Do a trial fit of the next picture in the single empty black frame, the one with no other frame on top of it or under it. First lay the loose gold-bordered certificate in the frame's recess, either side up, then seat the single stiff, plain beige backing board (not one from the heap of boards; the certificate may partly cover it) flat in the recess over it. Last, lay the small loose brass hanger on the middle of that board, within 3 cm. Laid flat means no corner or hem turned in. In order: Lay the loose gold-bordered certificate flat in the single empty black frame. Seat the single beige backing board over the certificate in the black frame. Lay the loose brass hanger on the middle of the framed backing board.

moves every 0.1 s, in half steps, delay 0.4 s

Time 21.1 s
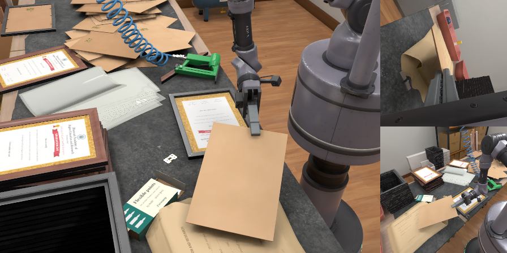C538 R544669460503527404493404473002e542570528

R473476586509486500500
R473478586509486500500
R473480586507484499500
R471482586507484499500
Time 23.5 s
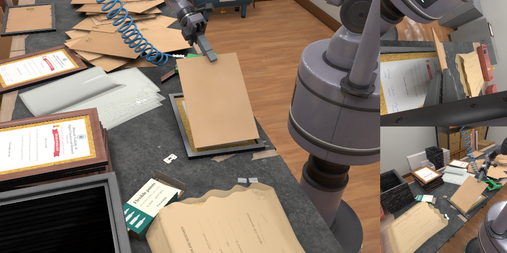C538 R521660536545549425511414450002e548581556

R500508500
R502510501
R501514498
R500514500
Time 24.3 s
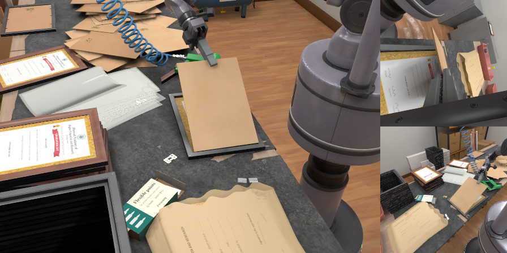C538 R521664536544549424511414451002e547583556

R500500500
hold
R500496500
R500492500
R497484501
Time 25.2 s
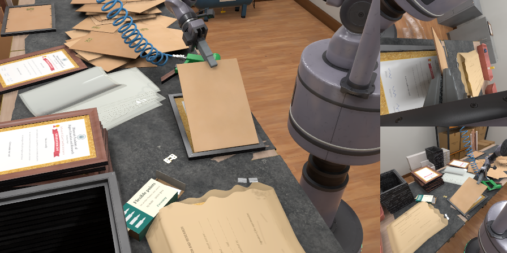C538 R521663536544549425511414450002e547582556

hold
hold
R501502498
R502506496497502501500
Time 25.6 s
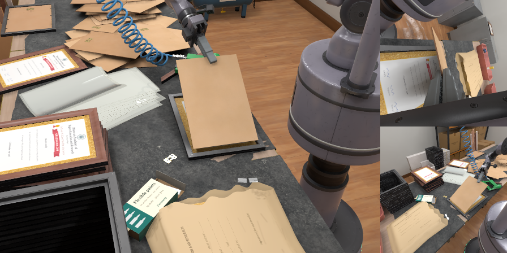C538 R520660536543549425511414450002e548580556

R502508496
R501510498
R501512498
R501514498
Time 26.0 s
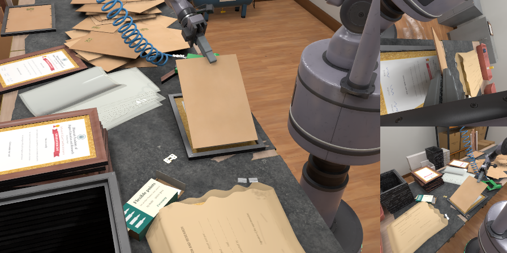C538 R520661536543549424511414451002e548581556

R500512500500500500500
R500510500
hold
hold
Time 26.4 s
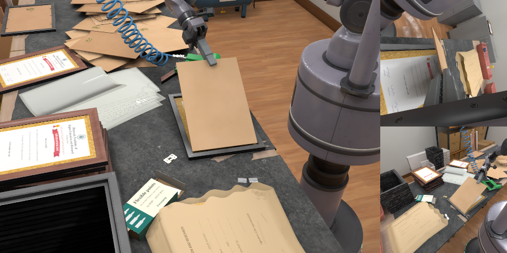C538 R521663535543549424511414451002e547582556

hold
R500496500
R500492500
R499484502
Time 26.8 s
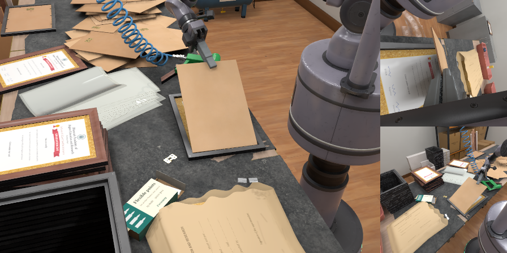C538 R521664535543548424511413451002e547583556

R500478504501500498500
R500480504
R500486504
hold
hold
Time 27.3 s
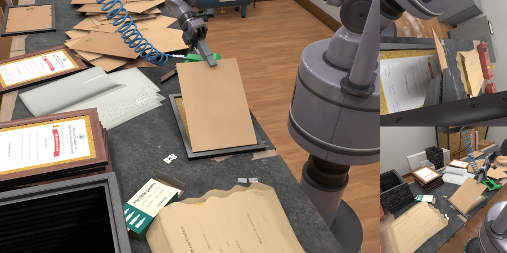C538 R520662536543550424511414450002e548581556

R500500500
R500500500498500499500
hold
hold
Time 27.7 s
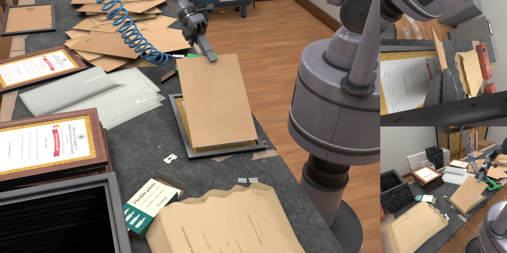C538 R521660536543549424511414450002e548580556

R502502496
R501504492
R501508492
R502510496
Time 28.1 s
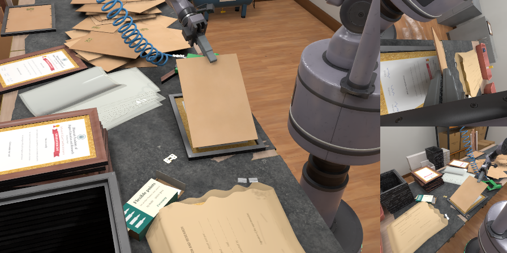C538 R521660536543549424510414450002e548580556

R501512498
R500514500
R500514500
R500512500
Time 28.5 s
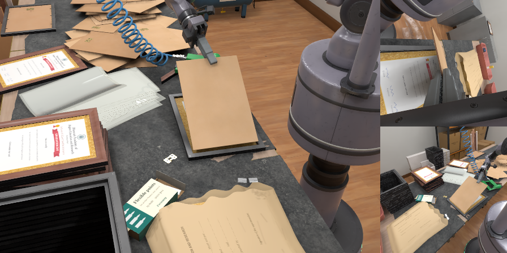C538 R521662535543549424510414450002e548581556

hold
hold
hold
R500500500500500500540
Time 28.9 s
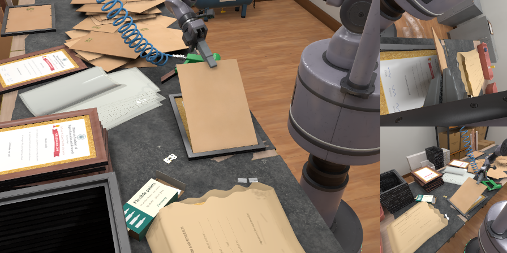C538 R521665535543549424510414450002e547583556

hold
hold
hold
hold
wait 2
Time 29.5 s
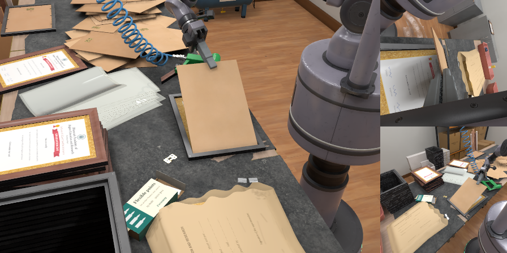C538 R521665535543549424510414450002e547583556

hold
hold
hold
R502504501506498501500
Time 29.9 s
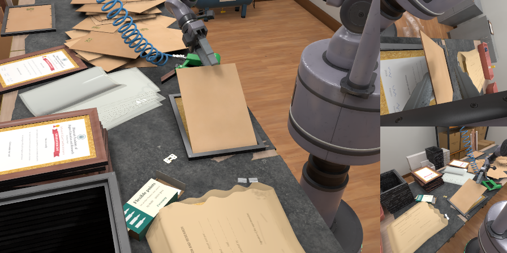C538 R521665535543549424510414450042e547583556

R501514503516498503500
R494538513524500506500
R491562525532500507500
R491576531534500508500
R489578530535500509500
R491572526532500507500
R491564520525500507500
